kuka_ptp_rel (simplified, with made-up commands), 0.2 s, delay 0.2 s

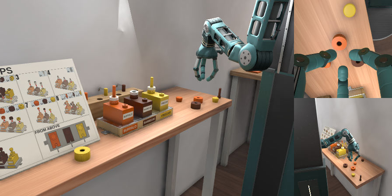R joints 95 1 116 -15 -80 -158, 21 -352 124, 1 0 -100, 49 87 1, 26, tips 0 -21 152, 18 10 152, -19 11 152. Torso joints 813. Base. Camera 854 586 397, -47 -83 -30, -87 48 4

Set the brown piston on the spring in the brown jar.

PTP_REL {A1 6.14, A2 2.90, A3 -6.01, A4 1.63, A5 3.53, A6 -2.02}
GRIP(26.1)
